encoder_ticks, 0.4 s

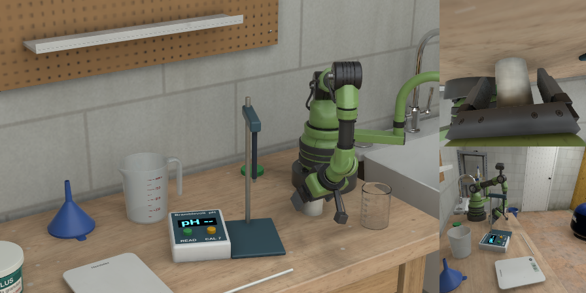R joints -14 63 116 -41 48 166, 179 -12 37, -46 -45 -76, 70 -72 -1, 84. Camera 1840 161 849, -90 -22 -38, -23 97 -1
1883,2759,3366,1578,2599,3933,84

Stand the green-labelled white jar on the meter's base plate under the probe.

1881,2759,3368,1574,2597,3934,57
